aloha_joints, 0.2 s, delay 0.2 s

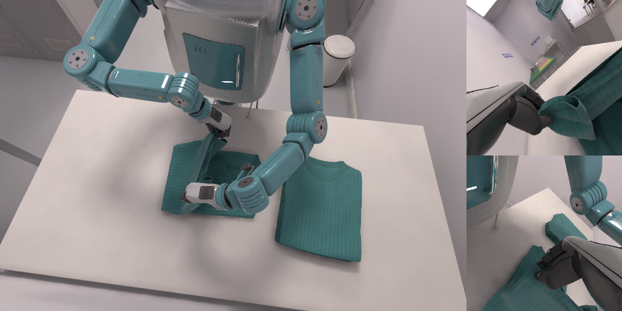R joints 82 12 -85 107 79 -70 -2, 332 67 199, 2 -20 -98, -11 97 -20, 0, tips 17 40 123, 22 55 125, 5 54 124. L joints 56 22 -37 74 84 -72 -52, 559 82 191, 6 -26 -96, -20 94 -27, 1, tips 16 -41 122, 21 -57 125, 4 -57 125. Torso joints 355. Base. Camera 672 225 860, -38 -11 -92, -29 96 1
[0.973, 0.390, -0.648, 1.285, 1.465, -1.260, -0.909, 0.01, 0.016, -0.041, 0.122, 0.021, -0.057, 0.125, 0.004, -0.057, 0.125, 1.430, 0.202, -1.483, 1.862, 1.387, -1.229, -0.044, 0.00, 0.017, 0.040, 0.123, 0.022, 0.055, 0.125, 0.005, 0.054, 0.124, 0.355, 0.000, 0.000, 0.000]

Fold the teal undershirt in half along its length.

[0.864, 0.444, -0.585, 1.244, 1.544, -1.233, -1.088, 0.00, 0.018, -0.063, 0.112, 0.020, -0.038, 0.117, 0.005, -0.048, 0.120, 1.383, 0.052, -1.579, 1.714, 1.300, -1.175, -0.022, 0.00, 0.019, 0.066, 0.111, 0.019, 0.038, 0.116, 0.005, 0.046, 0.120, 0.355, 0.000, 0.000, 0.000]
